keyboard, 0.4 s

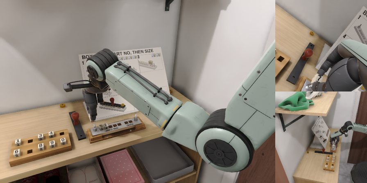R -159 398 603, -2 100 1, -40 -2 91, 6, tips 20 39 148, 21 75 150, 8 54 76, -13 52 67. Camera 508, 1 45 89, 100 -3 0

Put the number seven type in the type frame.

> d54 f35 w30 x6
